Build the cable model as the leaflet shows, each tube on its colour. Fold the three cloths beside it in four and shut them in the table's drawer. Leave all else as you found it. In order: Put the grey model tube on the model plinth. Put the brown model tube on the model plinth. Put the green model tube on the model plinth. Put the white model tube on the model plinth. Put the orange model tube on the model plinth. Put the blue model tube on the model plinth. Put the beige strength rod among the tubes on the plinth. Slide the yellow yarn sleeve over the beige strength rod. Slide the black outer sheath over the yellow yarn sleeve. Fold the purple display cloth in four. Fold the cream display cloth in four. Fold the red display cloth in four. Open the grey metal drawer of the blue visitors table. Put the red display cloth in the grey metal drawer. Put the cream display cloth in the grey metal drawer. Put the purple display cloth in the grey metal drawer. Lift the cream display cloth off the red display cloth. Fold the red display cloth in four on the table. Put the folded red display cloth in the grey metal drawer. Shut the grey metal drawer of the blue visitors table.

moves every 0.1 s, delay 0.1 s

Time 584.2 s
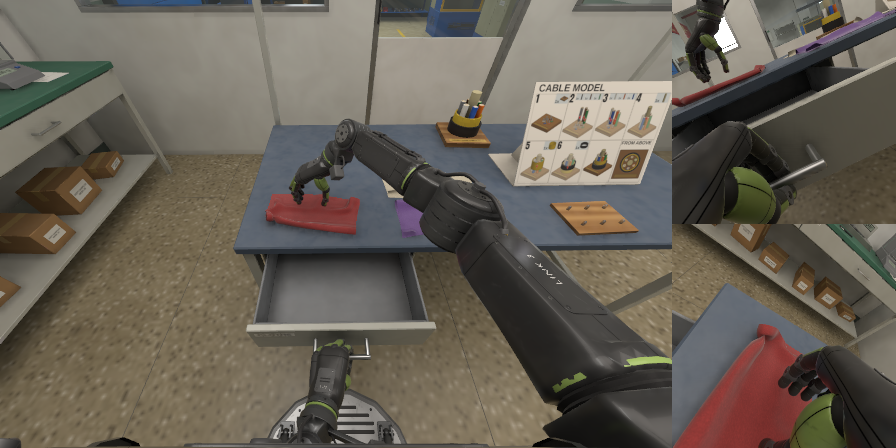C548 R483617378499600500402499519055t515512625i521582626m504582626r487583622l472584609e545566311 L507654287531586540499542409000t515457622i518444626m504448623r488451621l471443609e416626228 E500548

L500495488
L500495486
L500495485
L500495486501500501500
L500495487
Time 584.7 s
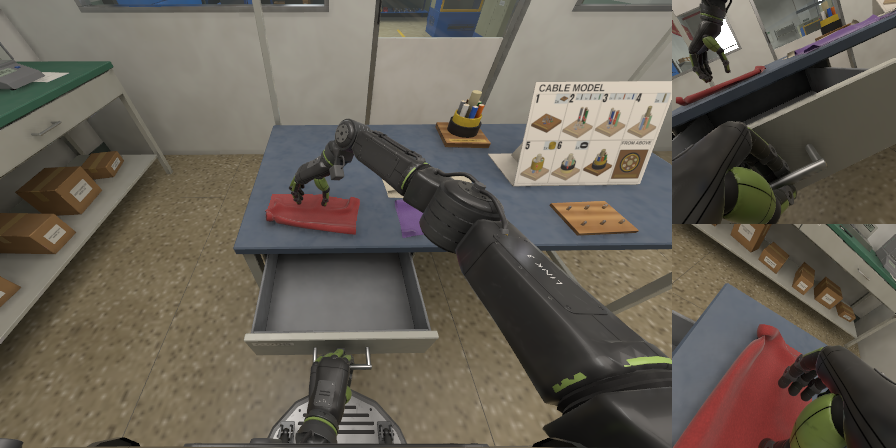C548 R483617378499600500402499519055t515512625i521582626m504582626r487583622l472584609e545566312 L507654281531586541499543410000t515457622i518444626m504448623r488451621l472443609e415626224 E500548

L500496488501499500500
L500496490
L500495492
hold
hold
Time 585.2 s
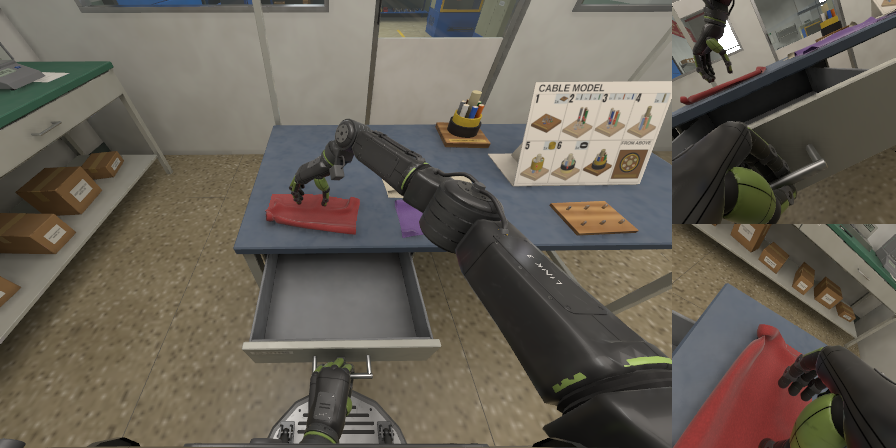C548 R483617378499600500402499519055t515512625i521582626m504582626r487583622l472584609e545566312 L507654278531585542500544410000t515457622i518444626m504449623r488451621l472443609e415625222 E500548

L500496497
hold
hold
L500499499
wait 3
L500499499
hold
hold
